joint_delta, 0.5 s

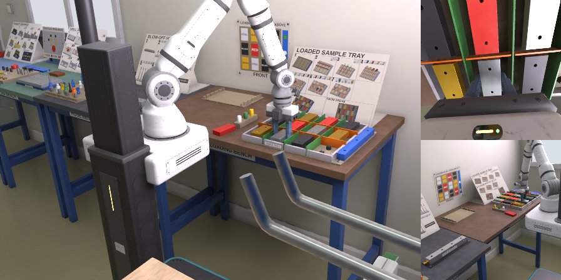R joints 36 36 123 0 21 -34, 409 -255 33, 0 0 -100, -4 -100 0, 42. Torso joints 555. Base. Camera -914 -978 673, 71 58 -40, 61 -79 -6

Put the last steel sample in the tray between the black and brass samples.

R500501499500500500512
